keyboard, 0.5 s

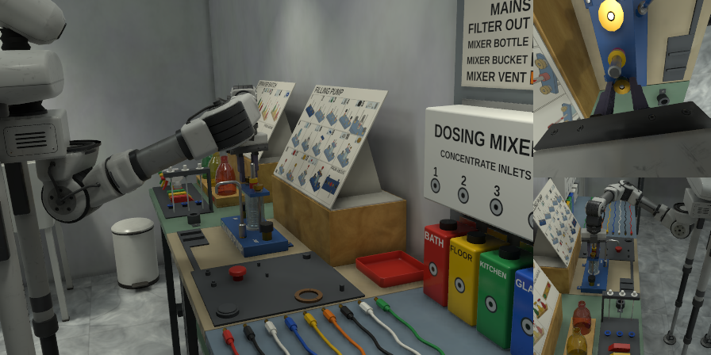R -67 324 1409, 0 100 1, -92 0 -39, 26. Base. Camera 485, -1 23 97, 100 5 0

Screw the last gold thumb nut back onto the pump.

> a1 e63 x26
